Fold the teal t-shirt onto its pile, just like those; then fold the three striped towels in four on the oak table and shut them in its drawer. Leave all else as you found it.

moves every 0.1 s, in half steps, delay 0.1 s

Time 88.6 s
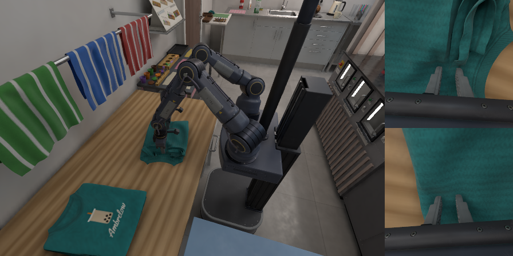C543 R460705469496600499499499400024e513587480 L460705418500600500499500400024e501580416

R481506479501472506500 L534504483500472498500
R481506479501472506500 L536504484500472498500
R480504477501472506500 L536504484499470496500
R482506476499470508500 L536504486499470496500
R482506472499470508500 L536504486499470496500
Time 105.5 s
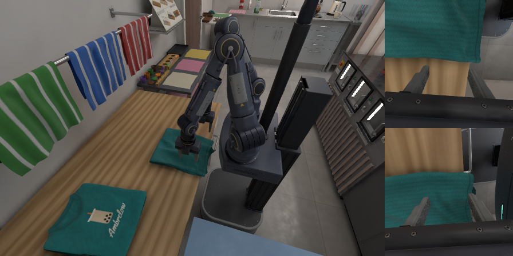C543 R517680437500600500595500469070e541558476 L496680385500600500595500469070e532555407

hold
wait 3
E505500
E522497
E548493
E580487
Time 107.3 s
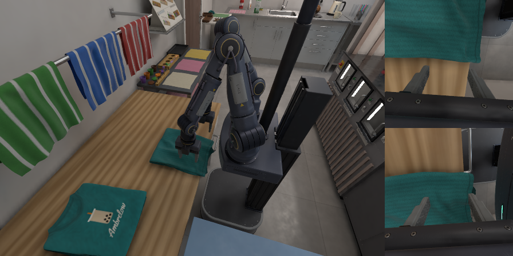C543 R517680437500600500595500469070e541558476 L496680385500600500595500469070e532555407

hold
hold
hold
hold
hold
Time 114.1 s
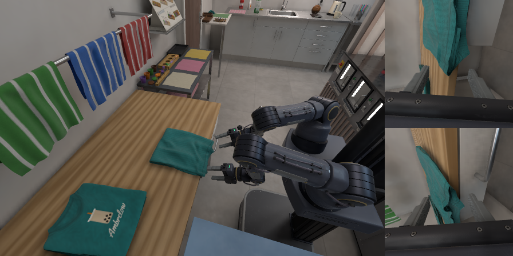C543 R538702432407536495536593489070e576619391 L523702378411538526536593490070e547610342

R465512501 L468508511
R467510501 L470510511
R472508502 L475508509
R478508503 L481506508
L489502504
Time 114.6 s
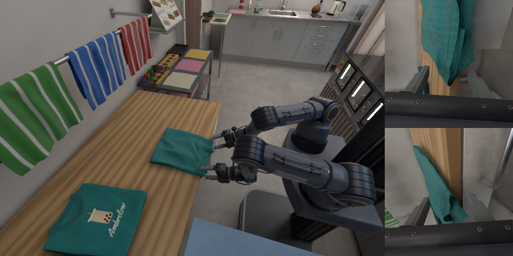C543 R530705432407535495536593489070e576619392 L515705381411537526536593490070e547611342

R498500498
hold
hold
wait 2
R502498502500500500460 L502498500500500502460
R502498502500500500460 L502498500500500502460
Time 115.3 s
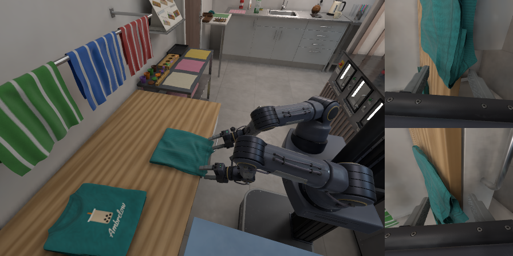C543 R529706432407536495536593489070e576620392 L514705381411537526536593490070e547611342

R502498502500500500460 L502498500500500500460
hold
hold
R502500500500500502460 L502500502500500500460
R502500500500500502460 L502500502500500500460
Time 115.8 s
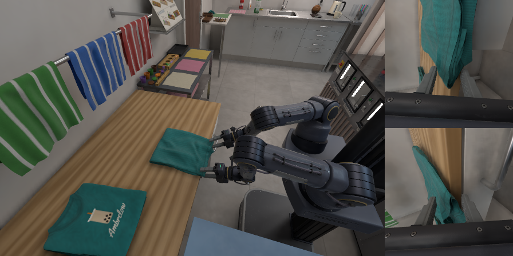C543 R529705432407536495536593489038e576620392 L514705381411537526536593490036e547611342

R502498500500500500469 L502498500500500500470
L502498500
R502498500
hold
hold
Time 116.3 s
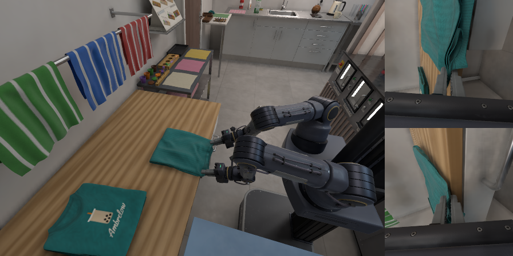C543 R529705432407535496536593489007e576620392 L514705381411537526536593490006e547611342

hold
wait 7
R500490500e503492493 L502488500
R500478502500500498500e505480493 L500476500498500498500
R498466502e507468492 L498466500
R498460502500500498500 L496460501500500498500
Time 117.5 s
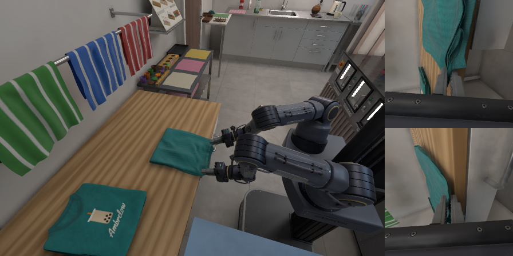C543 R529704432407536495536593489007e576618391 L514703381411538526536593489006e547609341

R497456503499500496500 L496456501499500496500
R497452503497500497500 L496450501
R497448503497500497500 L497446503499500496500
R495444503497500497500 L496444501499500494500
R493442504499500494500 L492442502497500495500
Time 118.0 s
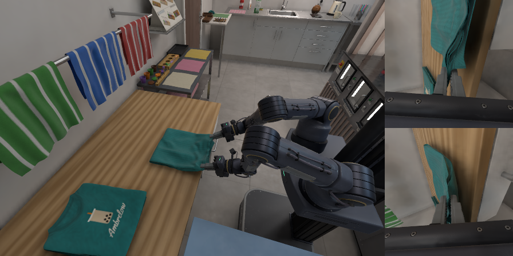C543 R527691433408539495540591488007e579606390 L512691382413541526540591489006e550597338

R491438504498500492500 L491440504496500493500
R491434504498500490500e535428501 L491434504496500493500
R491434504496500491500e539430502 L491432504498500492500
R491432504496500493500e542428507 L491432504498500492500
R491428504496500493500e548426512 L491430504496500491500
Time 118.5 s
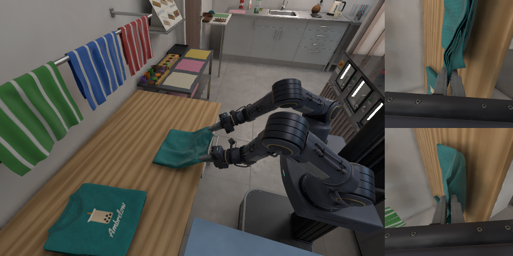C543 R524675434411546494546588486007e587588391 L509675382416548525546588487006e559579331

R493426504498500490500 L493426504496500491500
R495426503498500490500 L494426501496500491500
R498426500496502491500 L498426500496500491500
R500424500496500489500 L500426500496500489500
R504422499496500489500e573432535 L504424499496500489500
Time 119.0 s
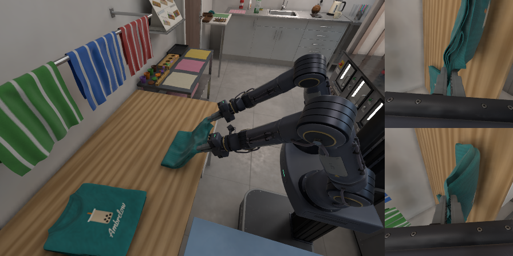C543 R523657434416553493553583484006e601569396 L507657383420556523553583484006e574564326

R504422501496500489500e574438539 L504422499496500489500
R505424497496500489500e573446544 L504422499496500489500
R504422499497500488500e573452546 L504422499497500488500
R504426499497500488500e560466530 L506428499497500488500
R504428499497500488500e546480506 L506430499496500489500
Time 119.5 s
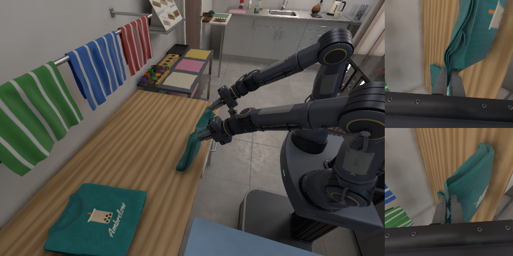C543 R523638434421561491562577482006e620554407 L508637383426564522562577482006e589554321

R508434498496500489500e531490483 L508434498496500489500
R510440498496500491500 L510440498496500489500
R515444495498500492500 L515444495496500491500
R523448491498500492500 L523448491496500493500
R532450489496500493500 L532450489499500494500
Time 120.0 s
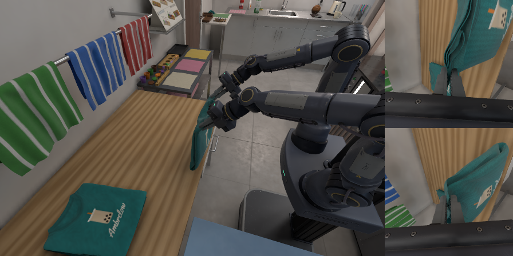C543 R525622433427567489568571480006e630550404 L510622382433571520568570480006e595552314

R536454488497500495500 L536452488499500494500
R538458488499500494500 L539458490497500495500
R538462488499500494500 L539462490497500495500
R538466488499500494500 L539466490
R538470488 L536468488499500496500
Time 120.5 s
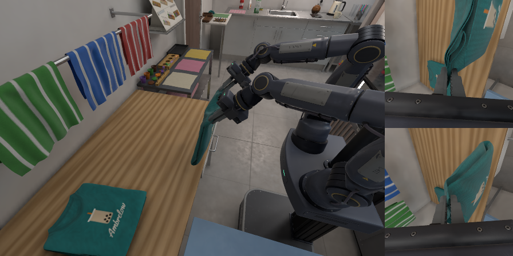C543 R534611431430571488571567479006e639549399 L519611380436575519571567479006e602550308

R534474489499500496500 L532474489499500496500
R527478492499500496500 L528478490499500496500
R516486497 L517488494
R508494498
hold
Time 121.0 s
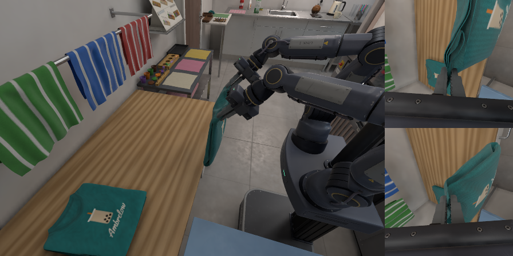C543 R541606429432573488573565478006e646549396 L525606378438576519573565478006e608549304

L502498500500500498500
hold
hold
hold
hold
